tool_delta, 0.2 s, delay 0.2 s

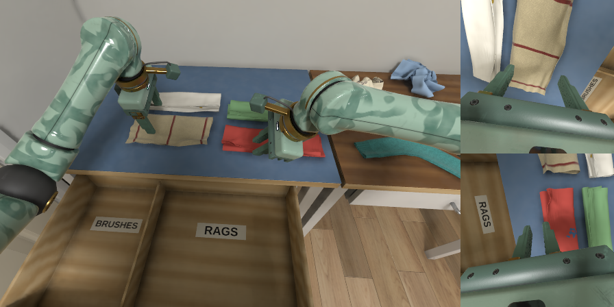R 67 379 319, -41 85 32, 4 -34 94, 21. L -201 373 418, 1 98 21, -5 21 -98, 80. Base. Head 0 52. Camera 1241, 0 79 62, 100 0 0

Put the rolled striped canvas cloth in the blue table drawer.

R500500500 L515471525484501504500 B500500500 E500500
